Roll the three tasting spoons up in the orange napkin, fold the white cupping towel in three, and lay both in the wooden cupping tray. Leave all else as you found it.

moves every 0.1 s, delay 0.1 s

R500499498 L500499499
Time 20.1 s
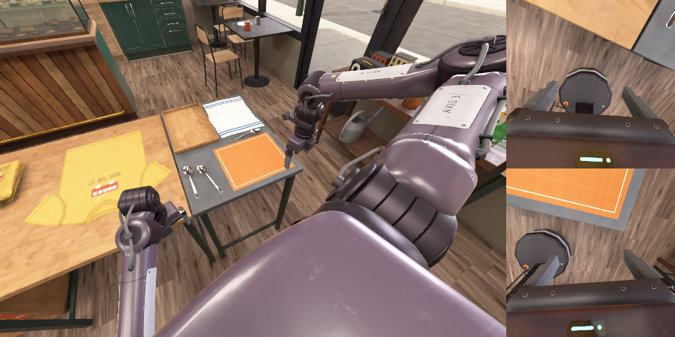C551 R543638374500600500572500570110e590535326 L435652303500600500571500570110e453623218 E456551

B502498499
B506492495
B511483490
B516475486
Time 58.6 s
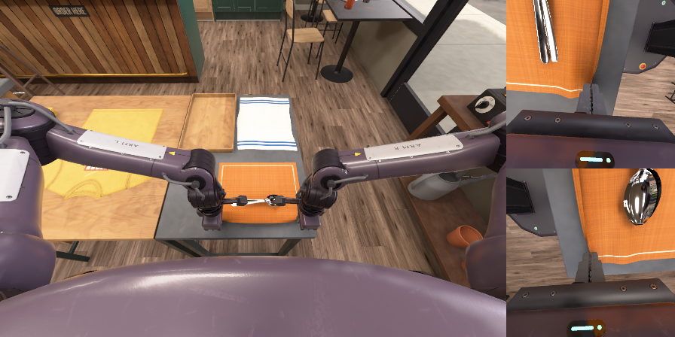C557 R541659300500600500498500600002e605553296 L472658299500600500501500400002e407555301 E500557

R499472512e500482500 L500472512
R500473520e498481501 L500474521e499482501
R500481527 L499482527e502485501
R500491534 L499490533e504491502
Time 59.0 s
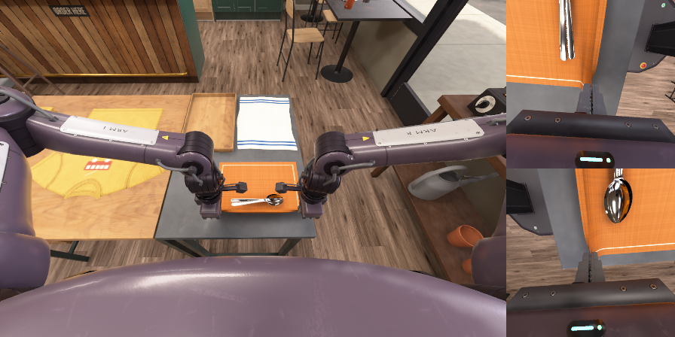C557 R541648309500600501498499600002e605545296 L472648308500600500501500400002e406548301 E500557

R500500535 L500499534e507497504
R499508533 L500508533
R499516528 L499517529
R500524521 L499524521
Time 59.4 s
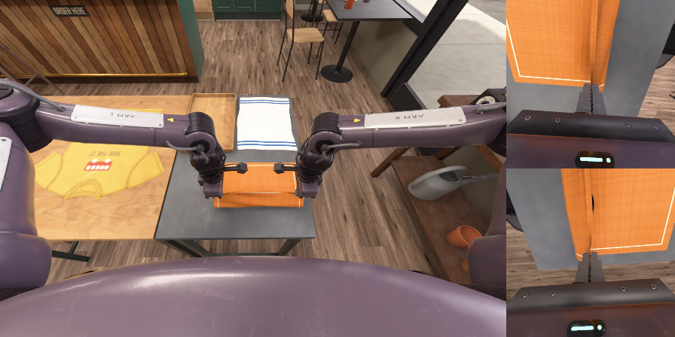C557 R540651323500600500498500600002e601546299 L472651322500600499501499400002e409549302 E500557

R500527514500500500524 L500527514501500500524
R500518507 L500518507
hold
hold
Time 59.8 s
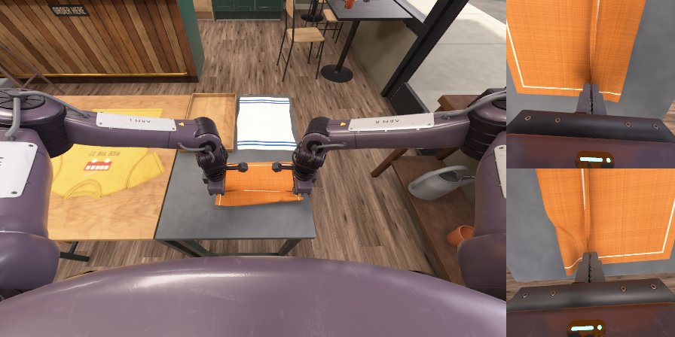C557 R540659327500600499498501600002e598551301 L472659326500600500501500400003e412553303 E500557

hold
hold
R500497501500500500504 L500497501500499500504
R500484509 L500484509
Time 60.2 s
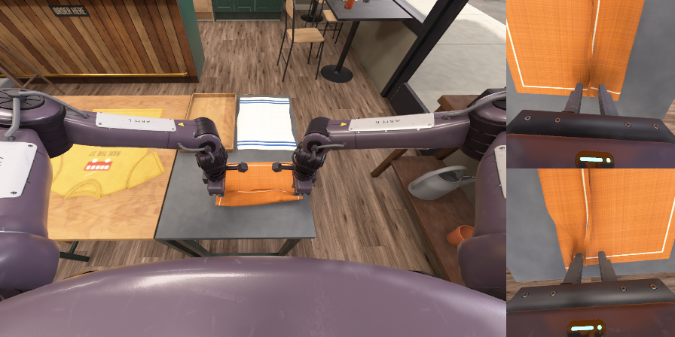C557 R540659328500600500498500600030e598551301 L472659326500600500501500400030e411553304 E500557

R500472519500500500503 L499472519500500500503
R500479531 L499479531
R499494541500501500504e479496512 L499494540500500500504e518495509
R499502545 L499502545
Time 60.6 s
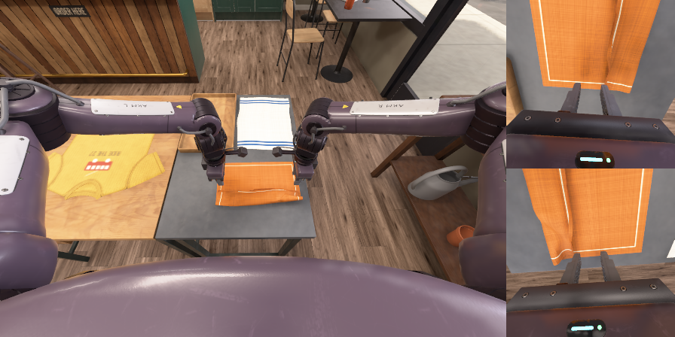C557 R540651339499600500499500600037e596547303 L472651338500600500502500400037e413549305 E500557

R500503546501500500503 L499503546500500500503
R500503545 L499503545
R500502540 L499502540
R499500523 L499500523
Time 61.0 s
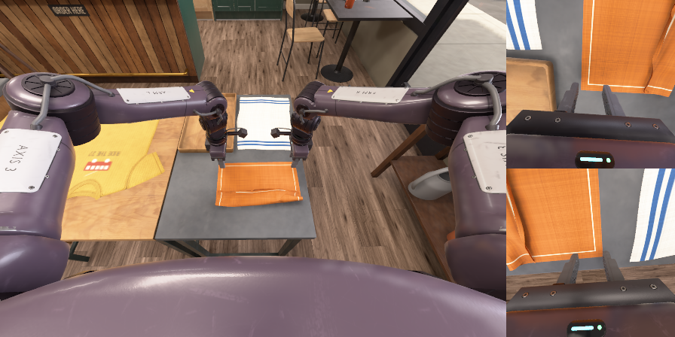C558 R540653359499600500499500600040e585548307 L471653358500600499501499400040e424550308 E500557

R499499506 L499499506
hold
L500499498
hold
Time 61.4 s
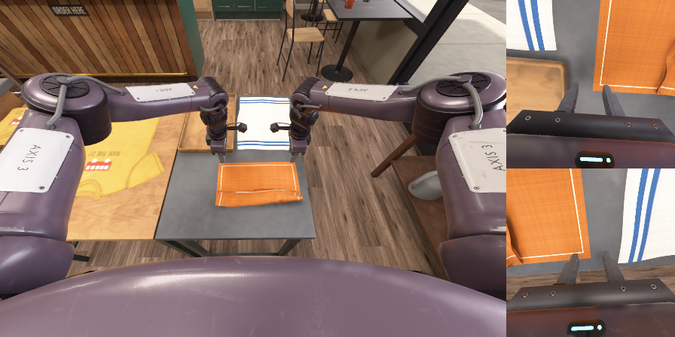C557 R540653363499600500499500600040e580549309 L471653362500600500501500400040e428551310 E500557

hold
R501501499
L500500499
hold
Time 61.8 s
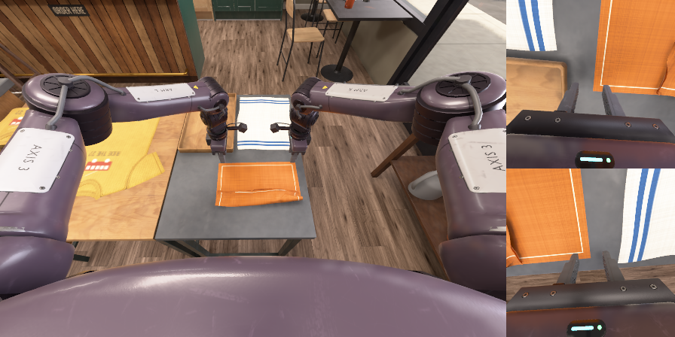C557 R540653363499600500499500600040e580550309 L471653362500600500501500400040e428551309 E500557

hold
R500499499
hold
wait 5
R499512498 L500513495
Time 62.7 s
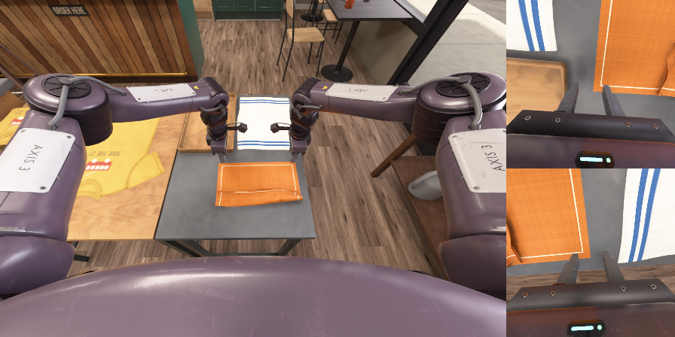C557 R540653363499600500499500600040e580550309 L471653362500600500501500400040e428551310 E500557

R499524497 L500524492
R499522497 L499522493
R499513498500500500490 L500513497500500500490
R500506496 L500505496
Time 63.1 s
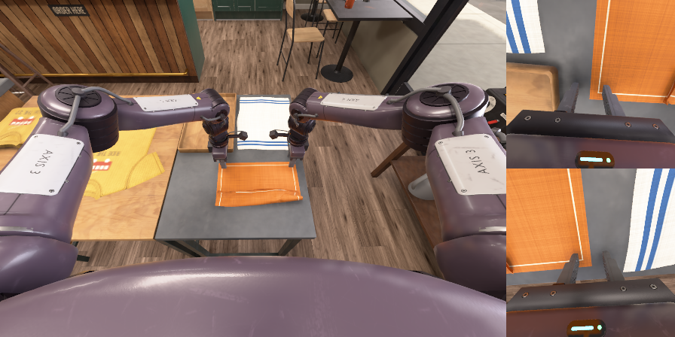C558 R540661363500600500499500600040e578554309 L471661360500600500501500400040e429556309 E500557

R500503493500500500480 L500502493500500500480
R500503492 L499503493e500499500
R500503493500500500473e500500500 L499503493500500500470
R501503494e500500501 L499502494
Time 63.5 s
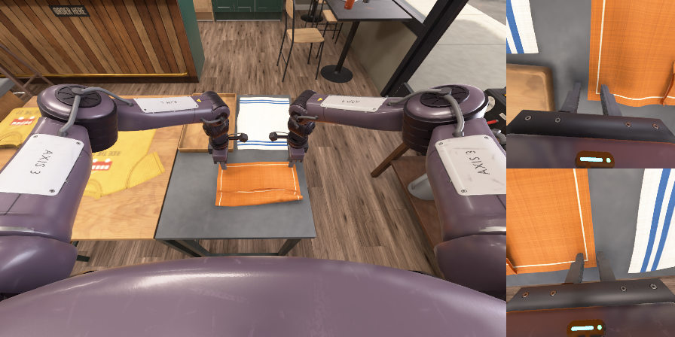C557 R540661361500600500499500600015e579555310 L471661359500600499501499400026e428556310 E500557

R501503494500500500495e501501500 L499503494501500500482
R501503493500500500495 L499503494
R501503493 L499503493
hold
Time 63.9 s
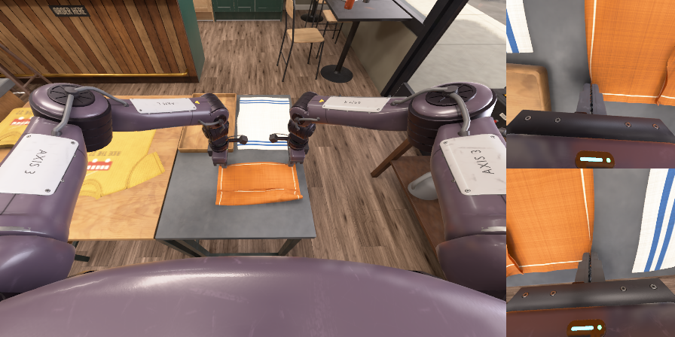C557 R540661359500600500499500600002e580554309 L471662356500600500501500400002e427555309 E500557

hold
hold
R500502497 L499501497
R500496496 L499496496
R500490495 L500490496
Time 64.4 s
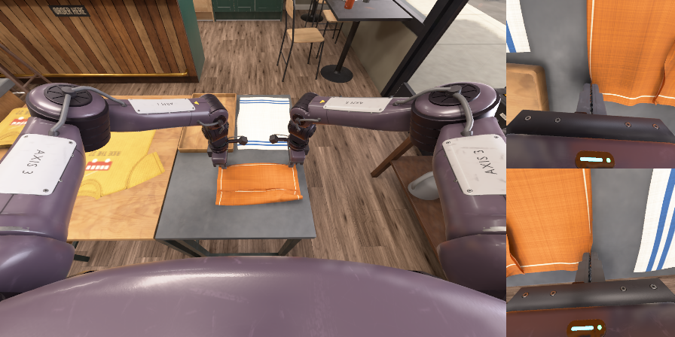C557 R540661358500600500499500600002e581553309 L471661355500600500501500400002e426555309 E500557

R500490497 L500489498
hold
hold
R500499499
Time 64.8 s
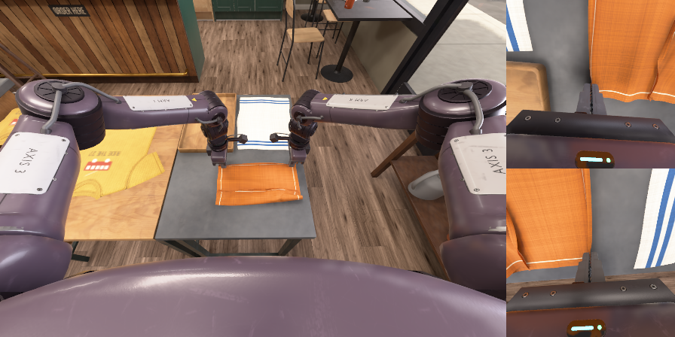C557 R540659357500600500499500600002e583552308 L471658355500600500501500400002e424553309 E500557

hold
hold
L500499498
R500498498 L499498498
hold
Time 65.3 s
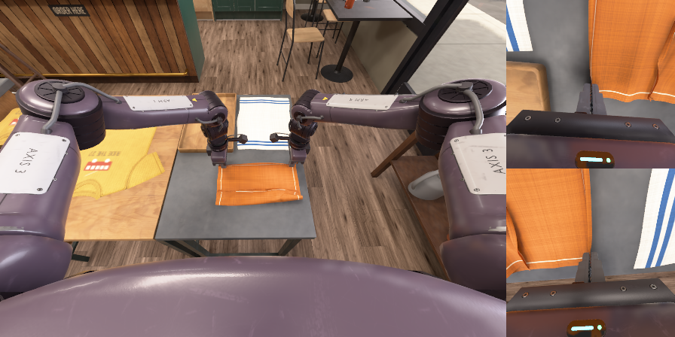C557 R540659357500600500499500600002e583552308 L471659354500600500501500400002e424553308 E500557

hold
hold
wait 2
R500483492 L500483492
R500468484 L500468485
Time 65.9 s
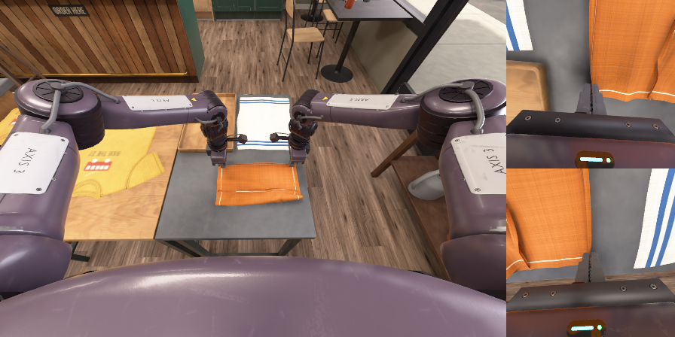C558 R540658356500600500499500600002e583552308 L471658354500600500501500400002e424553308 E500557

R500466475 L500466476
R500473467e517484491 L500474468
R501480464 L500480464
R501486462 L500486462
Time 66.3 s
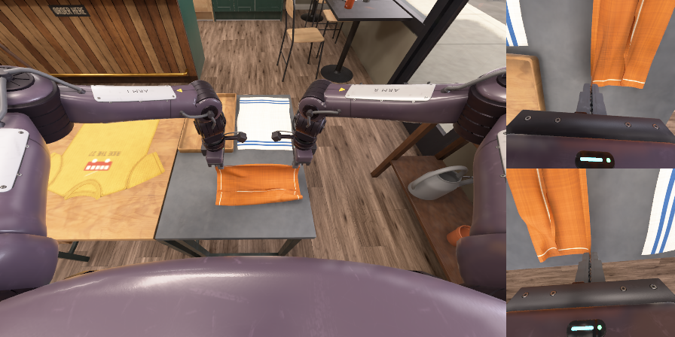C557 R540644345500600501499499600002e592544304 L471644343500600501501501400002e416546306 E500557

R500491460 L500491461e487495493
R500495459 L500495459
R500500458 L500500458
R500504458e509502493 L500504459
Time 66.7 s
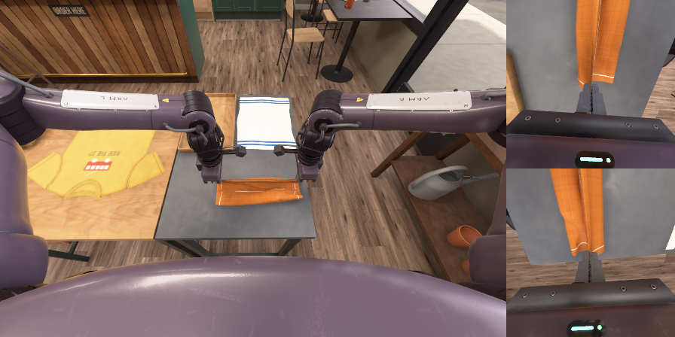C557 R540641328499600500499499600002e601542299 L471641326500600501501501400002e408544302 E500557

R500508459e506504495 L500509460
R500513461e506508496 L500513461
R500519463 L500518464
R501523466 L500524468
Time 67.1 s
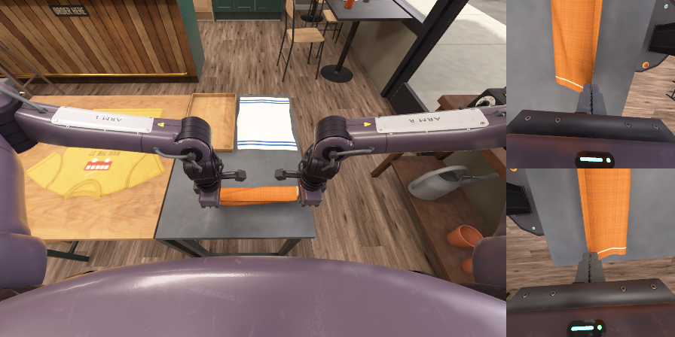C557 R540646310500600500499500600002e605544296 L472646309500600500501500400002e405547300 E500557

R500529474 L501530475e504517503
R500532482500500500524 L500532483500500500524e507517503
R500521491 L500520491
L500506496
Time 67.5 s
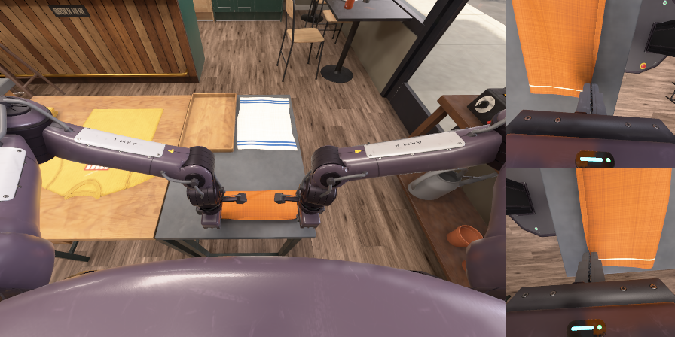C557 R541659300500600500499500600002e605552296 L472659299500600500502500400002e406554301 E500557

hold
R500499499
hold
hold
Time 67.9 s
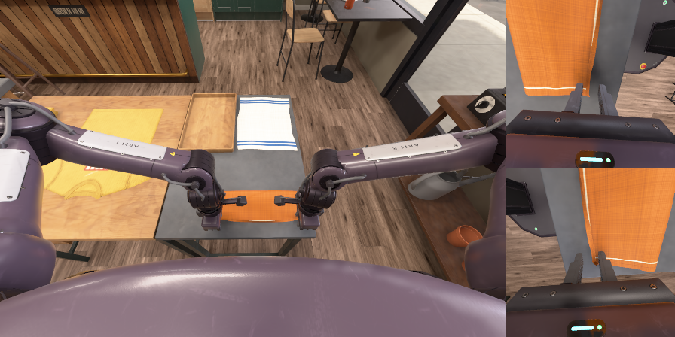C557 R541659300500600500499500600026e605553296 L472659299500600500502500400026e407555301 E500557

hold
R500497501500500500505 L500497502500500500505
R499485511 L500485511
R499474523500500500505 L500475523500500500510
R499482535 L500482535
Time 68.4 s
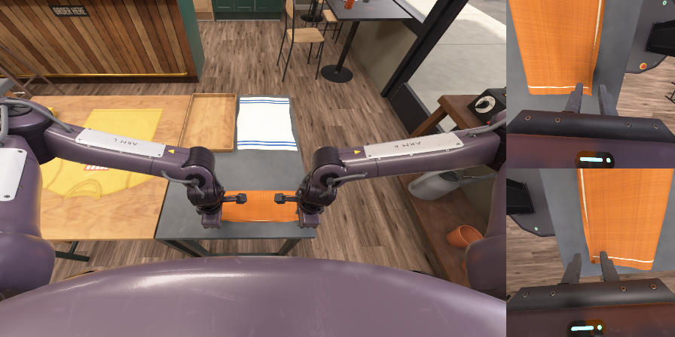C557 R541656302500600500499500600031e605551296 L472656301500600500502500400026e406554301 E500557

R499496544500500500504e488494509 L500495544500500500513
R499502548e484496512 L500502548e512497507
R499502545 L500502545e514497508
R500501526 L500501527
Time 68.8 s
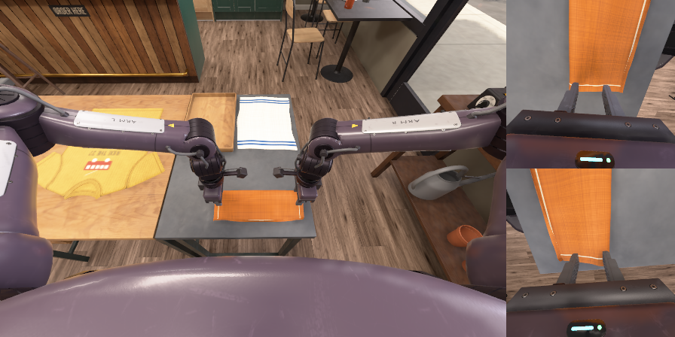C557 R540652321500600500499500600040e601547299 L472652320500600499502499400040e408550302 E500557

hold
R500498498
hold
hold
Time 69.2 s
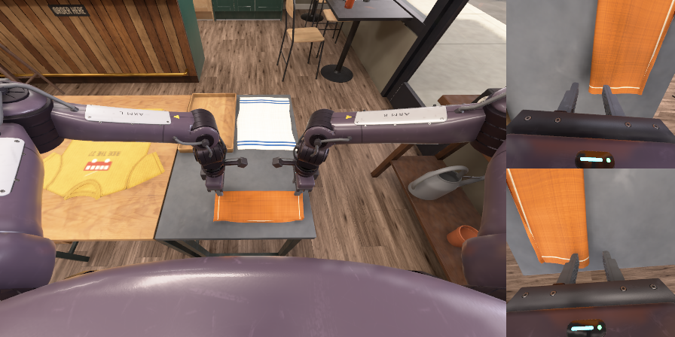C557 R540653328499600500499500600040e599547300 L472653326500600500501500400040e410550303 E500557

hold
hold
hold
hold
